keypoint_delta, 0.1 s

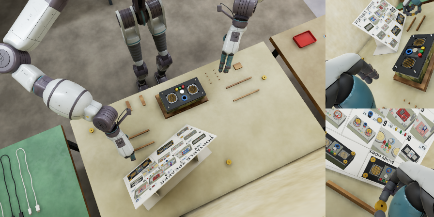R -180 1138 160, 0 100 -1, 42 0 -91, 9, tips 25 37 133, 26 77 135, 9 55 81. L 287 993 588, 1 100 0, 19 0 98, 119, tips 21 14 152, 29 -129 154, 6 -130 155. Base. Camera 1185, -1 95 31, 100 1 0

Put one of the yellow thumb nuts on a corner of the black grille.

R535489534503500492501500511t500504499i500496498m500499500 L500500500t500500500i500500500m500500500 B500500500
